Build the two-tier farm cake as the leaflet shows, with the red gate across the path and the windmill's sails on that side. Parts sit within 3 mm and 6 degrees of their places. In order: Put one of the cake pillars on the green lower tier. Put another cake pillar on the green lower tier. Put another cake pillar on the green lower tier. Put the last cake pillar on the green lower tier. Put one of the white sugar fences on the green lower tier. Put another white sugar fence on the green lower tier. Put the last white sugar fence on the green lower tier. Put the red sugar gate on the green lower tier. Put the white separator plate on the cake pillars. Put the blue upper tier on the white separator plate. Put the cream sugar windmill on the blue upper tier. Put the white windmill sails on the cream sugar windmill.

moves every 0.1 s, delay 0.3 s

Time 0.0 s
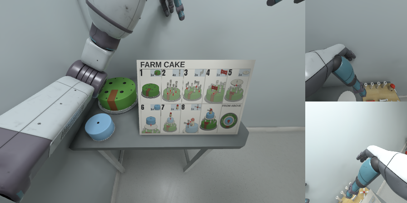C545 R584497339464559572585489551119t521486652i530630654m506630655e659544248 L521510392547587515521505402119t521513652i530370654m506370654e436555333

hold
B499497500
B496491500
B493482500
B491475500
B490473500
B490475500
B492481500
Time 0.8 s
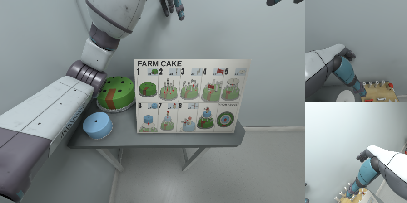C545 R583497339464559573585489551119t521486652i530630654m506630655e659544248 L521510392547587515521505402119t521513652i530370654m506370654e436555333

B496489500
hold
hold
hold
hold
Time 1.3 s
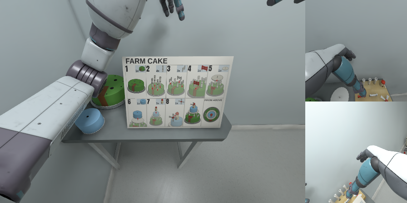C545 R584497339464559573585489551119t521486652i530630654m506630655e658544249 L521509392547587515522505402119t521513652i530370654m506370654e436555334

hold
hold
hold
hold
hold
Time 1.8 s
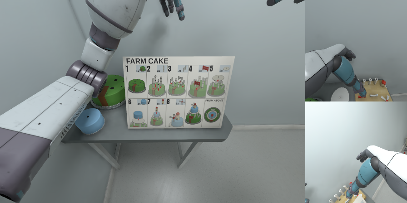C545 R584497339464559573585489551119t521486652i530630654m506630655e659544248 L521509392547587515521505402119t521513652i530370654m506370654e436555333

R500497499 L500496499
R500492499e500492498 L500492499e507497499
R500487499e500486496 L500487499e510493497
R500483499e500482496 L500483499e509489496
R500480499e500480497 L500480499e508485496
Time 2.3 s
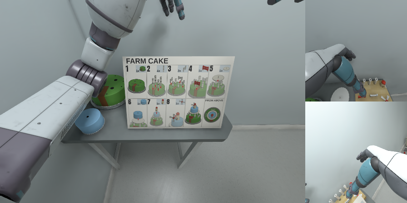C545 R583497339464559573585489551119t521486652i530630654m506630655e659543249 L521509392547587515521505402119t521513652i530370654m506370654e437555333

R500476499e499478498 L500476500501500500500e508481497
R500473500501500500500e498476500 L500472500e509477497
R500474500e498476500 L500474500e507478497
R500477500e499478498 L500477500e505479497
R500479500e499479497 L500480500e504481497
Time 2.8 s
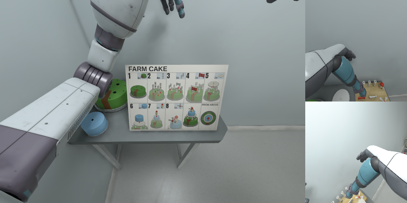C545 R584496341464559573585489551119t521486652i530630654m506630655e659544250 L522508394547587515521506402119t521513652i530370654m506370654e441558334

R500479500e499478498 L500479500e504480497
R500478500e499478499 L500478500e505480497
R500479499e499479498 L500479500e504480497
R500480499e500479497 L500480500e503481497
R500481500e500480497 L500480500e503481497
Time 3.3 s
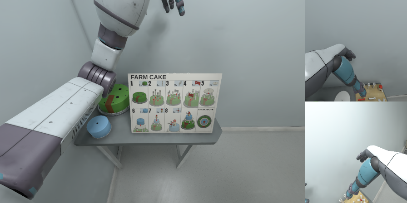C545 R584495343464558573585488551119t521486652i530630654m506630655e658543252 L522506397547587515521506402119t521513652i530370654m506370654e445558335

R500480500e499480498 L500479499e503481497
R500481500e499481497 L500480499e502481496
R500479499e500478495 L500480499e502480495
R500475499e499475495 L500475500501500500500e503476495
R500474499e499473495 L500474499e503475495
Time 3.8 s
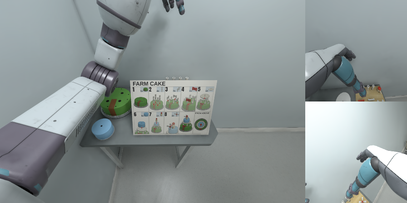C545 R584495346464558573585488551119t521486652i530630654m506630655e658542254 L522506400547587515521506402119t521513652i530370654m506370654e447558336

R499477499501500500500e500475494 L500476499e502477494
R500478499e500476493 L500478500e502478494
R500478499e499477494 L500477500e503477494
R500478499e499476494 L500477499e503477493
R500479499e499476493 L500478499e502478492
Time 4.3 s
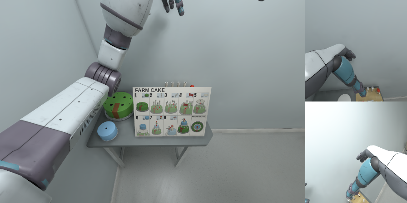C545 R585495351464557574585488551119t521486652i530630654m506630655e659543255 L523507404547587516521507403119t521513652i530370654m506370654e449559338

R500479499e499477491 L500480499e501479491
R500480500e499477491 L500480499e501479490
R500480500e498476491 L500480500e502478489
R500482500e498477490 L500481501e502478488
R500482500e497477489 L500483501e503479486
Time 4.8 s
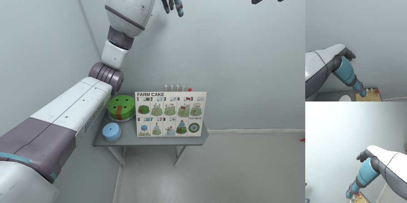C545 R586497356464557574585488551119t521486652i530630654m506630655e659545258 L524509409547587516521507402119t521513652i530370654m506370654e451561341

R501486501e497478487 L500487501e503481484
R501490502499500500500e497480485 L501492502e502484483
R501497503e497488490 L501498503499499500500e503491487
R501502504499500500500e498496497 L500504504e504499493
R500506504 L500508504499500500500e504505499
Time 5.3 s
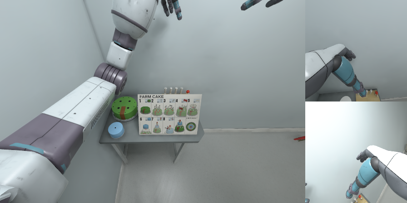C545 R587502367464557573585488551119t521486652i530630654m506630655e659546263 L525513421547587516521507402119t521513652i530370654m506370654e454563345

R500500503
hold
hold
hold
L500497498
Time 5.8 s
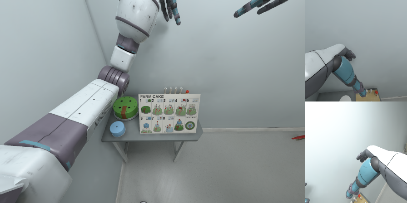C545 R588506372464559572585489551119t521486652i530630654m506630655e659546263 L525518425547587515521505402119t521513652i530370654m506370654e456565344

L502495499502501500500
L504490499504503500500e494494501
L506484496507504500500e489491502
L508477492510506500500e485489503
L511475488512508500500e482488503
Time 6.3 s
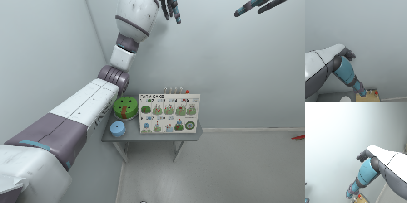C545 R588506372464559572585489551119t521486652i530630654m506630655e659546264 L526516425547587516519508402119t521514652i530370654m506370654e455564345

L515471485513511500500e478485503
L518468481515513500500e474482503
L521471476516515500500e471482502
L524473470516516500500e468481501
L525476464516518500500e464478500
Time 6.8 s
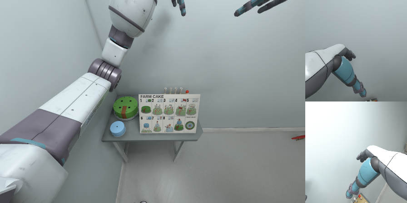C545 R588505372464558573585489551119t521486652i530630654m506630655e659546264 L533502420550582527503530405119t521514652i530370654m506370654e444557347

L525483458515520501500e461478498
L524491453513522501500e459477495
L522498449511522500500e457476493
L518507447509523499500e454477490
R498499501 L498498502500500499500
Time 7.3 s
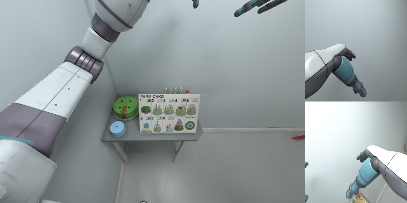C545 R588505372464558573585489552119t521486652i530630654m506630655e659546264 L546492403556576533476553418119t521514652i530370654m506370654e430548346

hold
hold
hold
hold
R499499499
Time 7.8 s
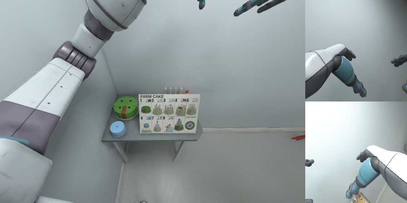C545 R588505372464558573585489551119t521486652i530630654m506630655e658546265 L550492396559574531468557424119t522514652i530370654m506370654e423544345

L499499499e509508501
Le520520502
Le529527503
L502500500e533528502
Le535526501
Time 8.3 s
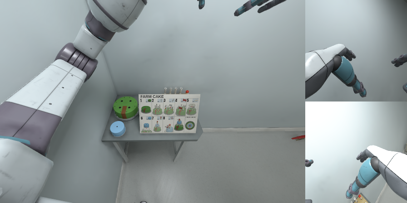C545 R588505372464558573585489551119t521486652i530630654m506630655e659546265 L549492396559574531468557424119t522514652i530370654m506370654e424545346

Le535524499
Le536523497
Le538522496
L500499500e538520495
Le527513496
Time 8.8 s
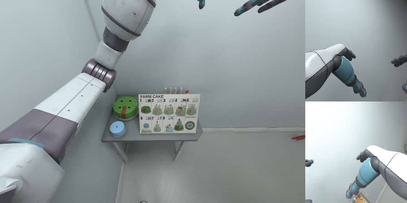C545 R588505372464558573585489551119t521486652i530630654m506630655e659546264 L550492396560574531468557424119t522514652i530370654m506370654e441559346

hold
R500499500
hold
hold
hold
